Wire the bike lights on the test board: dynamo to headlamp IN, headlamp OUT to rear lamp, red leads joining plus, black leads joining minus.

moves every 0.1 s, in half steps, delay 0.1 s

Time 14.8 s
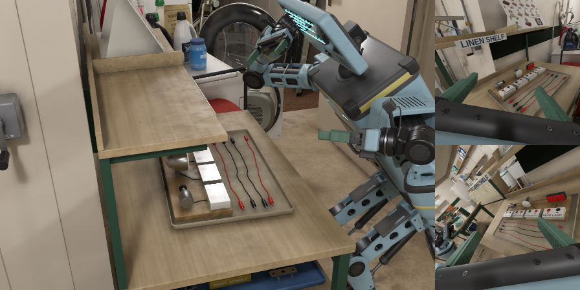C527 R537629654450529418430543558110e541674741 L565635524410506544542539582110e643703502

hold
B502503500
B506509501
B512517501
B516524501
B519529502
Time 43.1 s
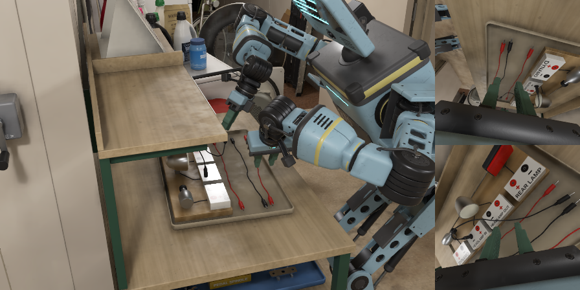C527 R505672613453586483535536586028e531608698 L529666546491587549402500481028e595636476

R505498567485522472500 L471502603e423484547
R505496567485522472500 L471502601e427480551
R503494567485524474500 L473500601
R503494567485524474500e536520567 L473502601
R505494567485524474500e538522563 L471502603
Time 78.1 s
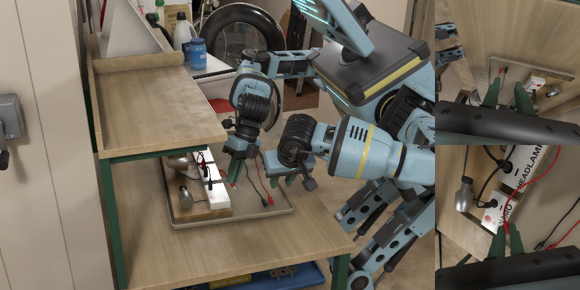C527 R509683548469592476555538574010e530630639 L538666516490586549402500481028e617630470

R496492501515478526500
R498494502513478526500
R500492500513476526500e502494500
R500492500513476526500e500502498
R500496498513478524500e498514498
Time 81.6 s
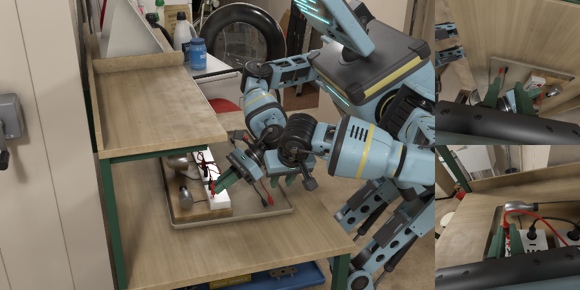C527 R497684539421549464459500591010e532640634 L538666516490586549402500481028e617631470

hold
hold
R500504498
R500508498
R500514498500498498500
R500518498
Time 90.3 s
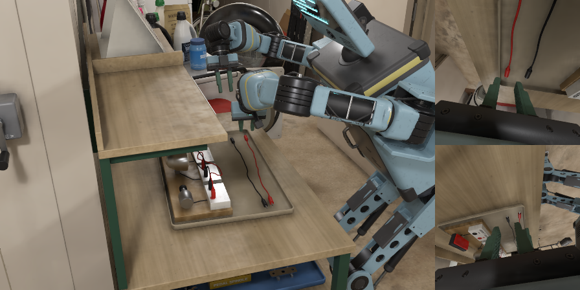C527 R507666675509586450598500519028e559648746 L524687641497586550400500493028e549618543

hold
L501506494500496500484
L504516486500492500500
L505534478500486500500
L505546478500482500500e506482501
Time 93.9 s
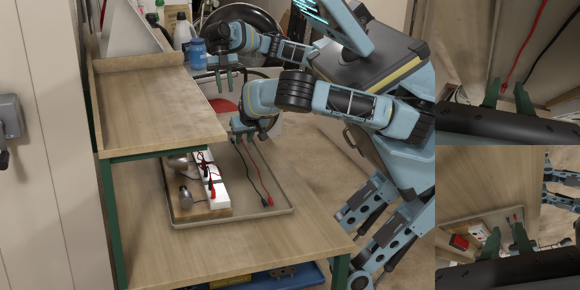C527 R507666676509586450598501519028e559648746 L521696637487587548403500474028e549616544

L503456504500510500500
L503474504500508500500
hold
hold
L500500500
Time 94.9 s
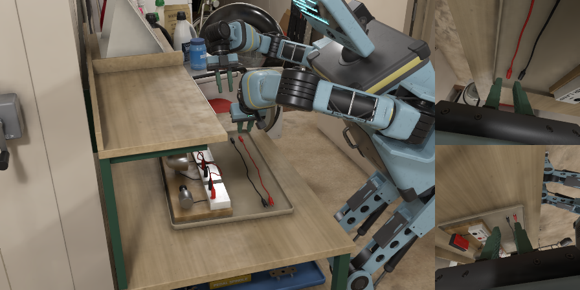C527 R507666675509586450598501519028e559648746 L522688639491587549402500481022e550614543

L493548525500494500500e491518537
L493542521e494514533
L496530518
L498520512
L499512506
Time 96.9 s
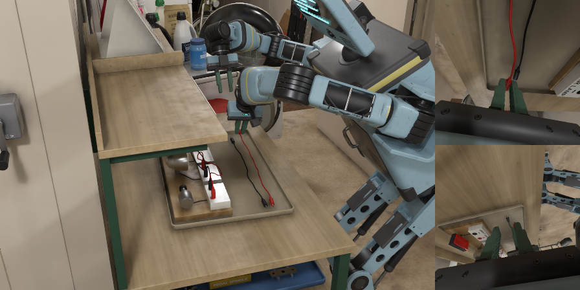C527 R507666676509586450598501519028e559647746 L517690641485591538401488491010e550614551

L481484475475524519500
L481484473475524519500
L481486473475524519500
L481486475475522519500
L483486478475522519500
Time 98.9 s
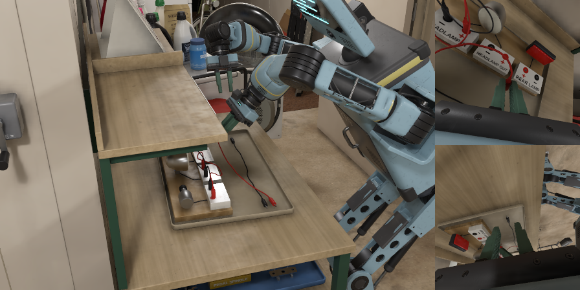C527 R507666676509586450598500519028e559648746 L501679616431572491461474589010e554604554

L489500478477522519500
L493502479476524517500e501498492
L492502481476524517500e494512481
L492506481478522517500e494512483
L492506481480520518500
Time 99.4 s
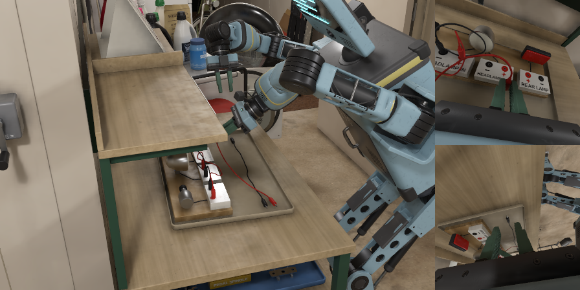C527 R507666676509586450598501519028e559648746 L498679611418557493485491598010e553605551

L494504487484514512500e499502492
L497502494491508507500e497506492
L499500496496504503500
hold
L500500500
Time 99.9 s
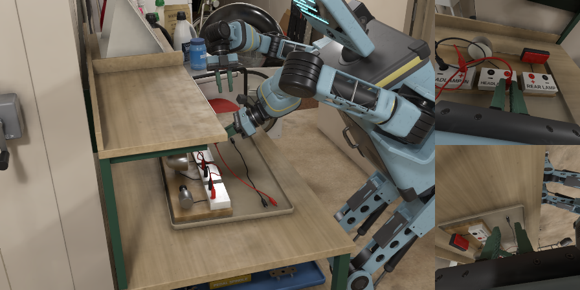C527 R507666675509586450598501519028e559647746 L497679608413550496495500600010e553606549

hold
hold
L490500501
L476500499
L458502499
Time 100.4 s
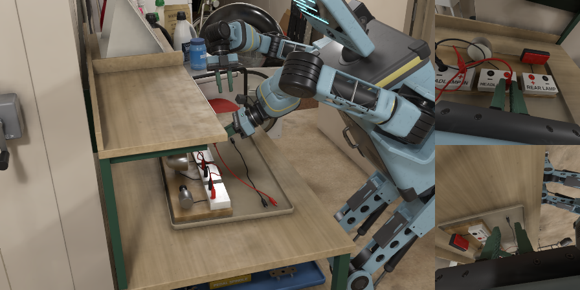C527 R507666676509586450598501519028e559647746 L495679608413550496495500600010e553606549

L446502499
L446506499
L456510498
L474512499
L490514501
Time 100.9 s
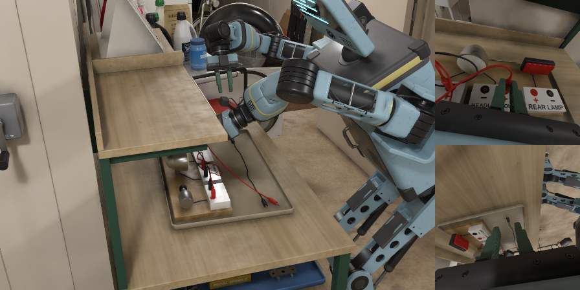C527 R507666676509586450598501519028e559648746 L483681608413550496495500600010e551611549

L500514500
L502512500
L500510500
L500508500
L500506498500500498500
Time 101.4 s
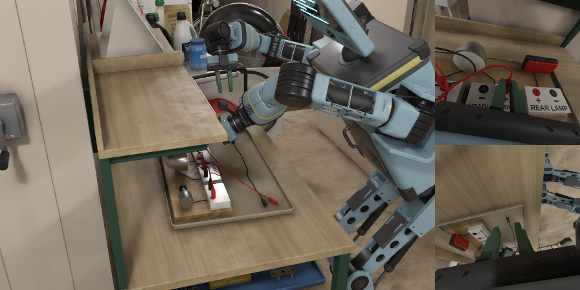C527 R507666676509586450598501519028e559647746 L482684608413549496495500600010e550613549

hold
hold
hold
L502506500
L502510498
L502516498
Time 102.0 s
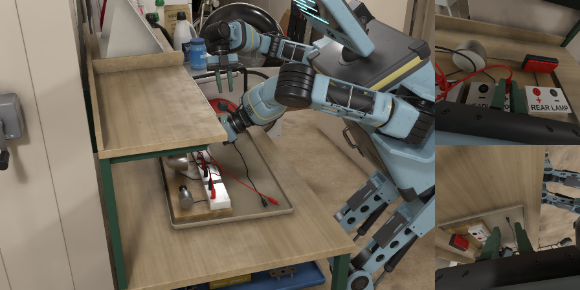C527 R507666676509586450598501519028e559647746 L482685608413550496495500600010e550614549

L502518498501500496500
L502522498
L502526498499500494500
L502526498
L502526498
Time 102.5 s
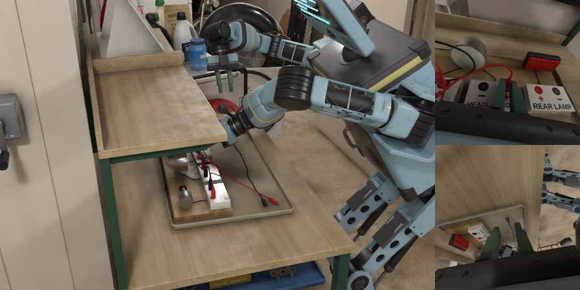C527 R507666676509586450598501519028e559647746 L482687608413549496495500600010e549615550

hold
hold
L502520498
L502512498501500494500
L502506498501500496500
L502500498
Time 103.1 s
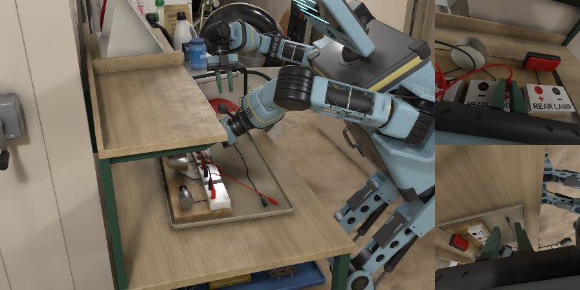C527 R507666676509586450598501519028e559648746 L482687608413549496495500600010e549615550

L502498498
hold
hold
L502498498500500500518
hold
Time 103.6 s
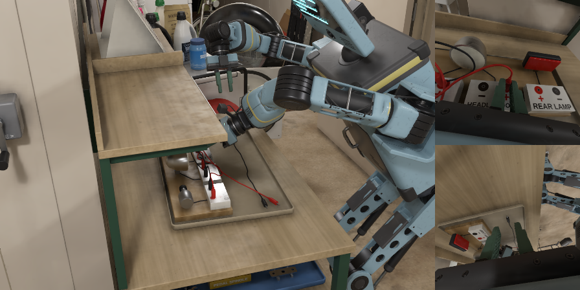C527 R507666676509586450598501519028e559648746 L482687608414550496496500600010e549615549

hold
hold
L504496501500498498500
L514486500502496496500
L531472498509492495500
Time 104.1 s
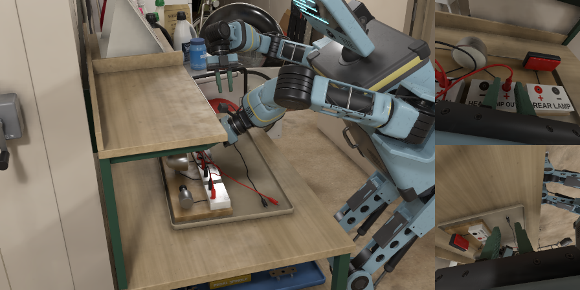C527 R507666675509586450598501519028e559647746 L483686608414551496495500600028e549615549

L549456496513488490500e516462484
L558454485518482486500e520458472
L556462469520478482500e520466456
L546476454523478481500e520476442
L537484444525476481500
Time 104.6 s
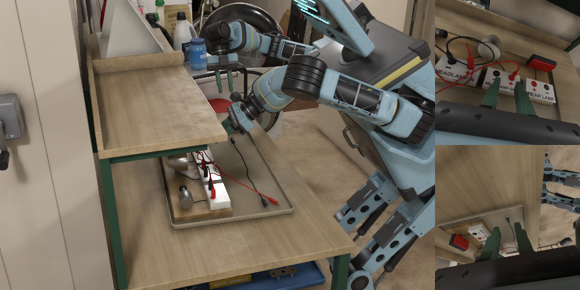C527 R507666676509586450598501519028e559647746 L497676603421561492479486597028e553606542

R501500492 L534490442525476479500
R505500480500498498500 L530494439523476479500
R509500459500496500500 L528496437523476481500
R515502433502496500500 L528496437525476481500
R519500412502494500500e458504468 L528498437525478481500
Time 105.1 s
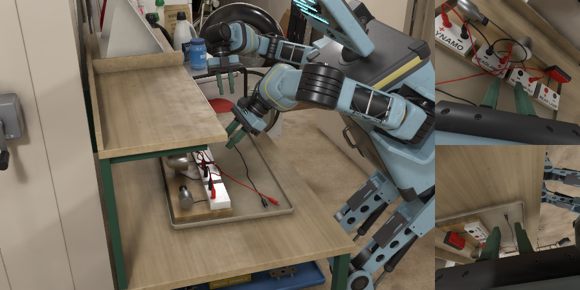C527 R508666669510586451598500521028e557648744 L505673587435576492455471584028e559605523

R523500400500492500500 L528498437523478481500
R523500396500492500500 L528496437523476481500
R523502396500492500500 L528496439525476481500e545510433
R524500394500492502500 L526496439525478481500
R524500394500492502500e444502430 L528494439523478481500
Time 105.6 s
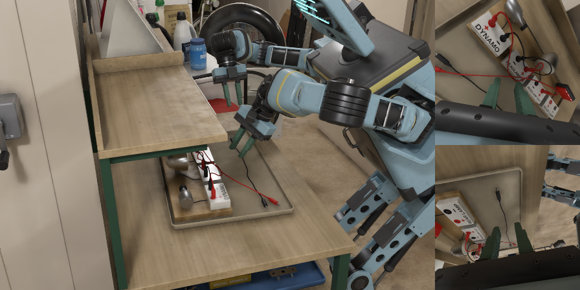C527 R515666642514587452596500528028e543650732 L513672570451587499433463565028e570608504

R524500394500492500500e445498422 L528494439523476481500
R523500396498492500500e450498419 L528494439523476481500
R524500394498492500500e454498415 L528494439525476479500
R523500396500492500500 L526492441525478481500
R524500394500494502500 L526494441523478481500
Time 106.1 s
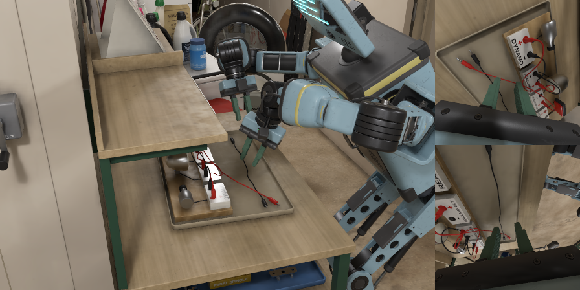C527 R522666613518586453594500535028e529650710 L521671553467594510415465539028e584613487

R523500396500494500500 L528494441523478481500
R523500396498492500500 L528492441523476481500
R523502396498492502500e484488403 L526494441523476481500e554522469
R523510396500492502500e490488404 L526494441525478481500e554520473
R521520398500494500500e496494403 L526492441525478481500
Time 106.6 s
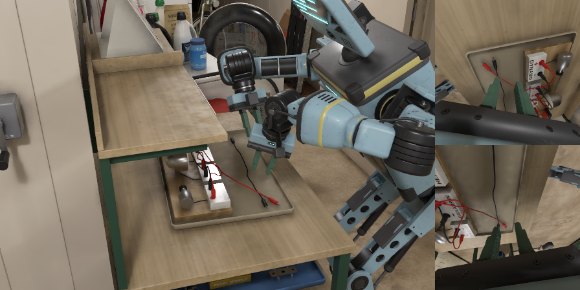C527 R529666584521587454591500542028e521649684 L528669537479594526404476513028e599621477

R521532400498496500500 L526492441523476481500
R518544406498496500500 L526490441523476481500
R517554415 L526490443523478481500
R515560427 L523492447522480483500
R511554443500500502500 L518494458518484486500
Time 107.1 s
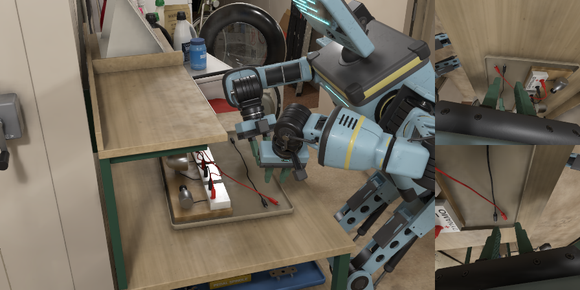C527 R534677559523586455589499545028e523651660 L536667521488589543401493488028e612628471

R507538465 L512496473511490491500
R502520482 L506498487505494495500
hold
L500500498
hold
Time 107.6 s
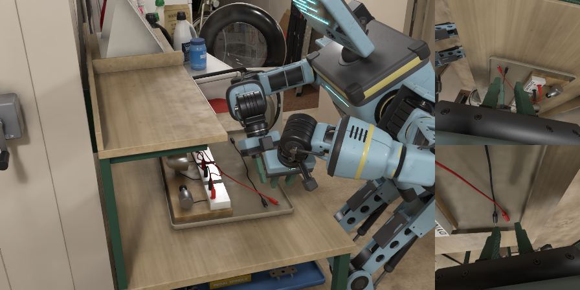C527 R536685552523587456589500545028e525655652 L538666516491587549402500481028e617631470

hold
R501508496500496500488
R501520492500490500500
R506536485500484500500
R509548479500480500500
R511546479500484498500e513516477
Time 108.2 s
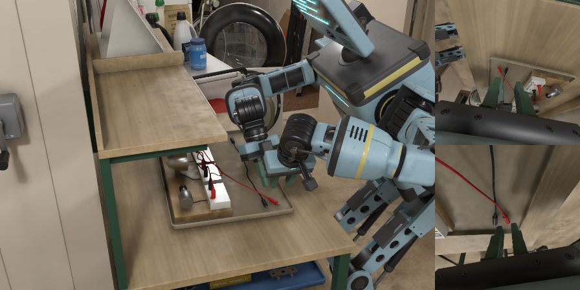C527 R536689550525587457586500551016e526657650 L538666516491587549402500481028e617631470

R510538483500492500500
R507526489
R505518493
hold
R500502498
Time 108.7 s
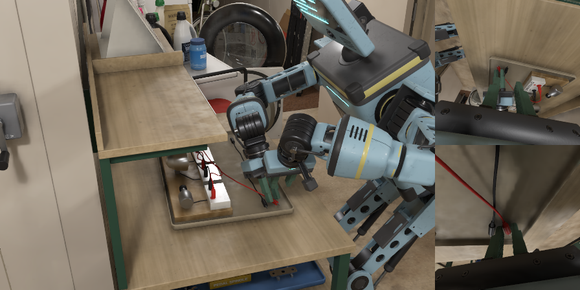C527 R538698546528587459582500557016e529661645 L538666516490587549402500481028e617631470

R500500500500500500484
hold
hold
hold
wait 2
R498486502
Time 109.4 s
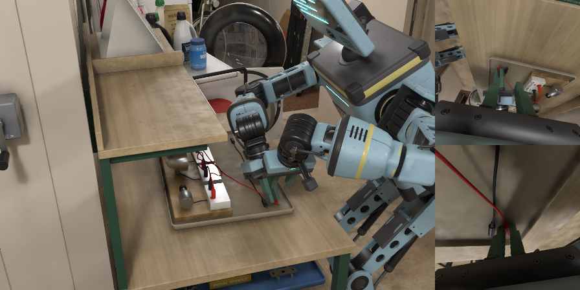C527 R538698546528587459582500558010e529661645 L538666516490587549402500481028e617631470

R495472505501498504500
R488458519504492513500
R477452535508486519500
R468456548511484526500
R465466556512484530500
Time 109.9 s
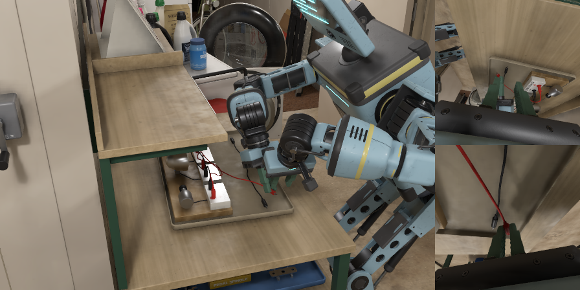C527 R536690550523590463578505562010e527655647 L538666516490587549402500481028e617631470

R464474560514482530500
R464478560514482530500e487456535
R464480558514482530500e490456533
R464480558514480532500e491460537
R466482558514482530500e493466537
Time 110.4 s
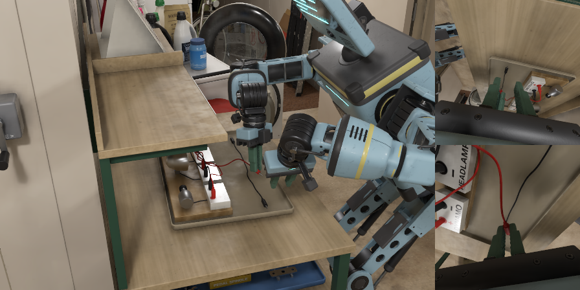C527 R526683566501597476564518575010e523643655 L538666516490587549402500481028e617630470

R466484558512482530500e493470535
R469486556512482530500e495468542
R469488556514482530500e497472542
R469486556514482532500
R468492558514482530500
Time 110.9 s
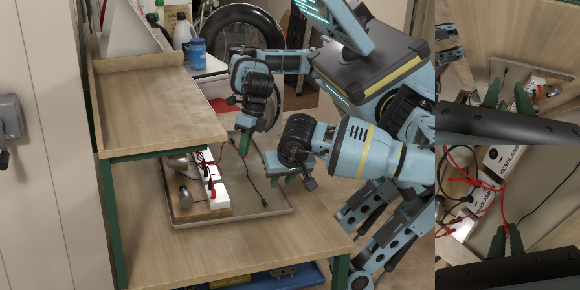C527 R517678581476596486543524587010e522634666 L538666516490587549402500481028e617630470

R471496557512482530500
R471494557512482530500
R472496557514482530500
R472498557514482530500
R472500557512482530500
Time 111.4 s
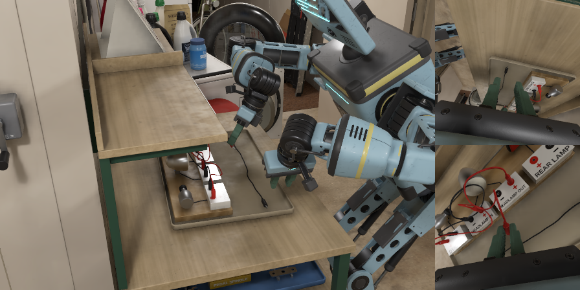C527 R509677596450586490521523595010e522630678 L538666516490587549402500481028e617630470

R472500557512482530500
R472502557512482530500
R472504557512482530500
R475506555512482530500e513498554
R475508555512482530500e515500554
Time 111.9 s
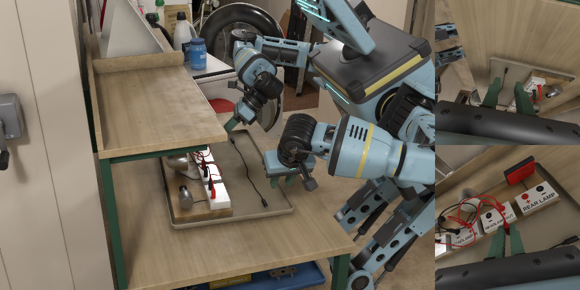C527 R501677612429570489499514599010e524628693 L538666516490587549402500481028e617630470

R475508551513484528500e515506554
R478506546509486525500e516508546
R485508534508490519500
R491504521504492513500
R496504512
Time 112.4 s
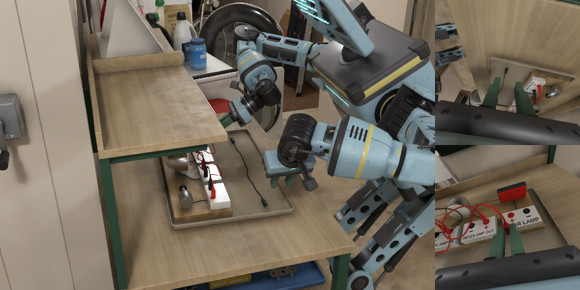C527 R495679625416552484483502598010e528630707 L538666516490587549402500481028e617630470

hold
R500500500
hold
R498500500
R488500498
R476502497
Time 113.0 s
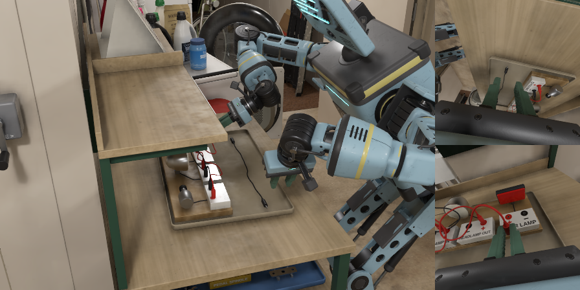C527 R494680626415550483481501598010e528630708 L538666516490587549402500481028e617630470

R458502495
R445502491
R443504491
R448508493
R468512496
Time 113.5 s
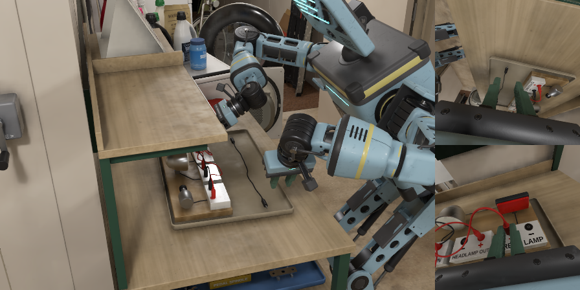C527 R482680624415550484481501598010e528631708 L538666516490587549402500481028e617630470

R488514496
R500516498
R502514500
R500510502
R500510500
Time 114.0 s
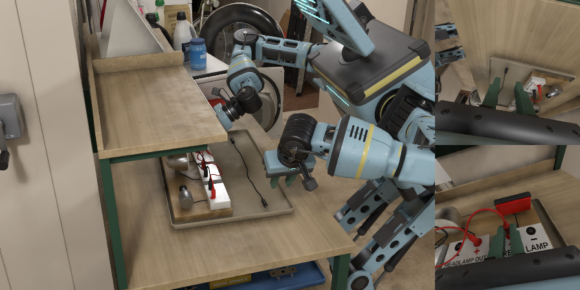C527 R479683624415549483481501598010e527633707 L538666516490587549402500481028e617630470

L498500500
hold
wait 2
R502506498e499494494
R502510500e499496494
R502512500500500498500e498504498 Le502496500
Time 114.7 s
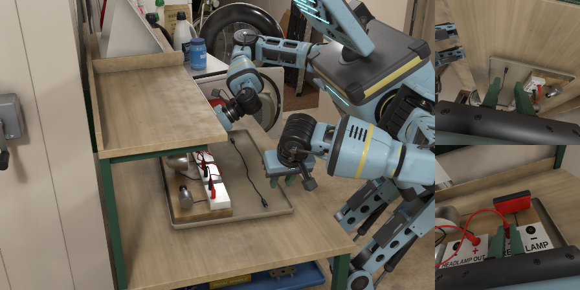C527 R479685624415550484481500598010e527633706 L538666516491587549402500481028e617630470

R502518500
R502522500501498494500
R502526500 L500502500
R502524500
R500526500
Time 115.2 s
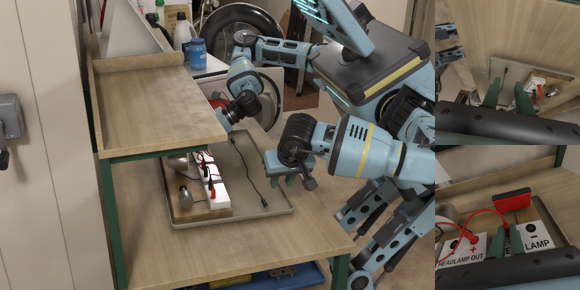C527 R479687624414549483481500598010e527634706 L538666516490587549402500481028e617630470

R500528500
R500526500
R500520500
R500514500501500492500
R500506500501500494500
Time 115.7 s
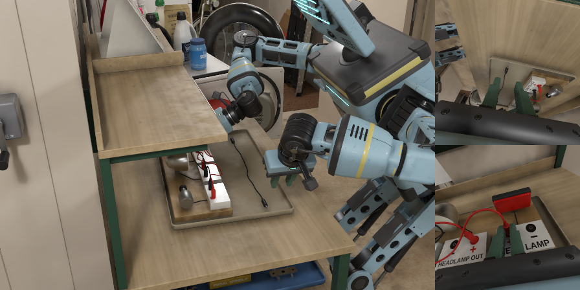C527 R479687624414549483481500598010e527635706 L538666516490587549402500481028e617630470

R500500500501500496500
R500500500500500498500
hold
hold
R500498500
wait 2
R500498500500500500518
hold
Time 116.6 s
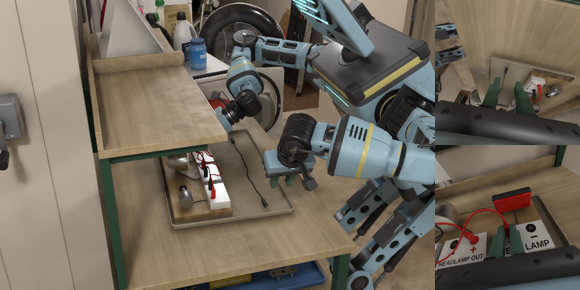C527 R479687624415550484481500598010e527634706 L538666516490587549402500481028e617630470

hold
hold
R504496501500500498500
R514488504499502496500
R529474506495506493500
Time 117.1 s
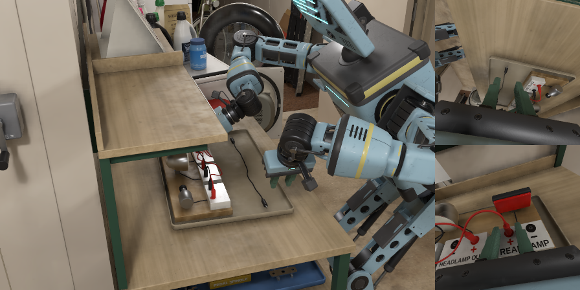C527 R479686624415550484481500598028e527634706 L538666516490587549402500481028e617630470

R548458506491512489500
R555454499488516482500
R550462488485520478500
R544476475483522476500e492474469
R534486468483522476500e489482460
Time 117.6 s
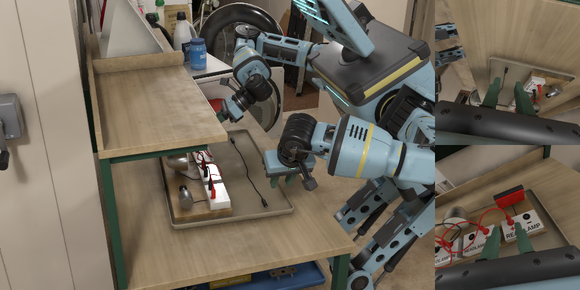C527 R491676624421560488493511599028e528629706 L538666516490587549402500481028e617630470

R529490461483522476500
R525496459483522474500
R523498459483520476500
R523498459483520476500
R524498457483522476500
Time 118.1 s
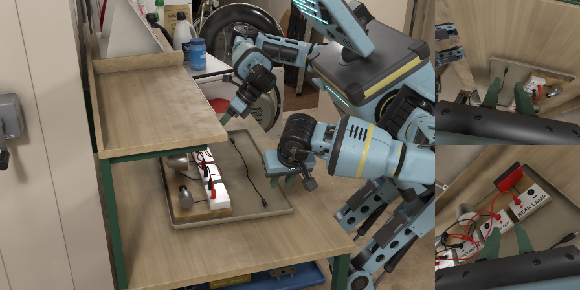C527 R499674614435576492518526595028e525627695 L538666516491587549402500481028e617630470

R524500455483522476500
R522502452483522476500
R524502453483520476500
R524502453483520476500
R524504453483522476500e495506463
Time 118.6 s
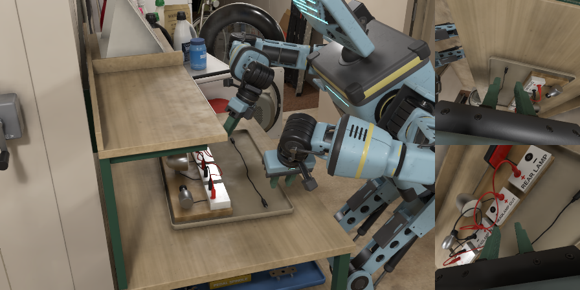C527 R506674601453588490543533584028e522629684 L538666516490587549402500481028e617630470

R526506451483522476500
R527506449483520478500
R527508449483520478500
R525508447483522476500
R527510445483522476500
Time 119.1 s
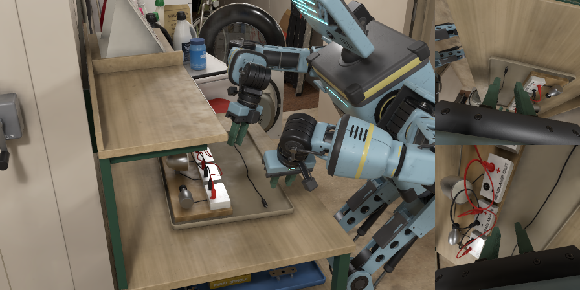C527 R513675588471594483566532568028e521633674 L538666516490587549402500481028e617630470

R527512445483520476500
R527512445483520476500
R528512443481522475500
R528514443481522475500
R528516441483522478500e506528472
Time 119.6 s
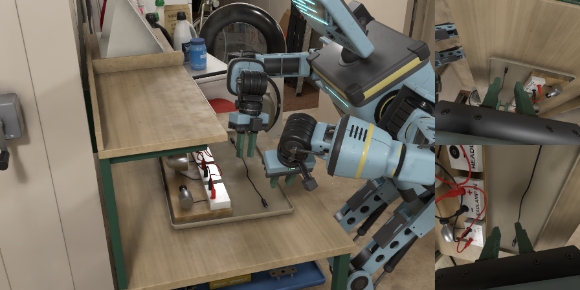C527 R520678573490595472585523548028e521640665 L538666516490587549402500481028e617630470

R528518441483522478500e506524469
R530518439483520476500
R528520443483520476500
R525514445482520480500
R520512456486516484500
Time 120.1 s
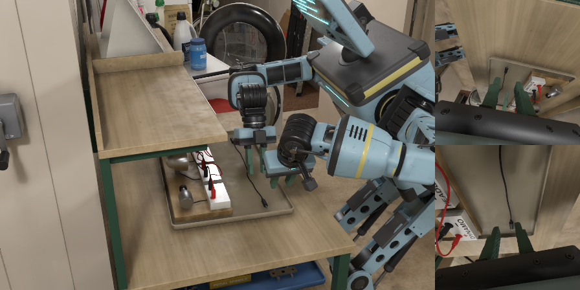C527 R528683557505590458596508527028e523649657 L538666516491587549402500481028e617630470

R514508472491510489500
R508504485495504493500
hold
hold
hold
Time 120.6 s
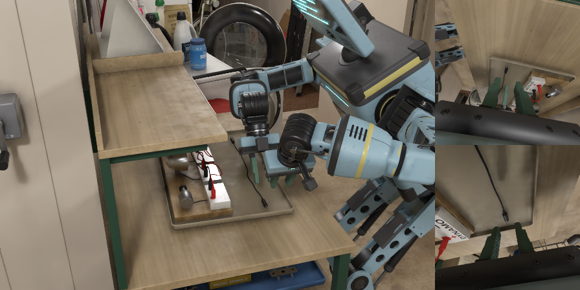C527 R531684550510586450598500519028e525654653 L538666516490587549402500481028e617630470

R499510496
R499522490
R500540482
R501550478
R501548478
R503536480
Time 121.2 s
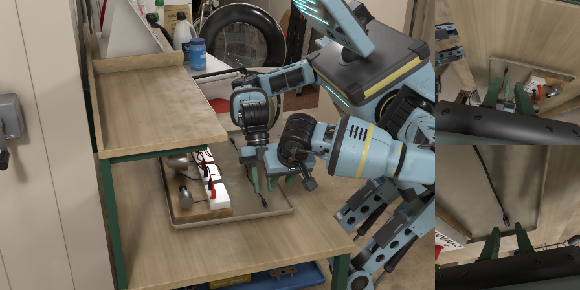C527 R531692547510586450598500519028e526657651 L538666516490587549402500481028e617630470

R502524486
R501516492
hold
R500502498
R500502498500500500472
